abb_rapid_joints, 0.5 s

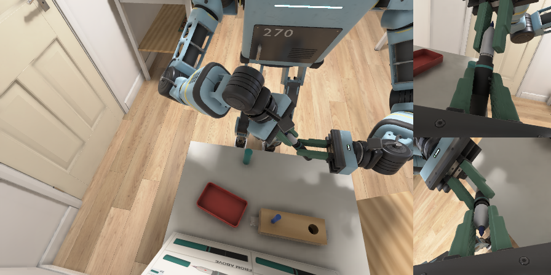R joints 77 22 -43 109 -104 87 12, 475 -4 148, 1 66 -75, 81 -45 -38, 17. L joints 53 30 -35 99 -62 57 -74, 477 37 111, 0 -100 -4, -100 1 -1, 22. Torso joints 399. Base. Camera 788 -142 614, -51 -15 -85, -18 98 -6
T_ROB_R: MoveAbsJ [77.4,21.9,-42.9,108.5,-103.7,87.0,11.9], vmax, fine, tool0;
T_ROB_R: g_MoveTo 17.2;
T_ROB_L: MoveAbsJ [53.3,30.1,-34.6,98.6,-61.7,56.8,-73.9], vmax, fine, tool0;
T_ROB_L: g_MoveTo 21.7;
Set_torso [398.6];
Set_base [0.0,0.0,0.0];

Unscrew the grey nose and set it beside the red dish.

T_ROB_R: MoveAbsJ [80.8,25.0,-47.3,108.8,-100.9,82.3,-49.1], vmax, fine, tool0;
T_ROB_R: g_MoveTo 0.0;
T_ROB_L: MoveAbsJ [53.3,30.1,-34.7,98.5,-61.6,57.0,-74.0], vmax, fine, tool0;
T_ROB_L: g_MoveTo 0.0;
Set_base [0.1,0.0,0.0];
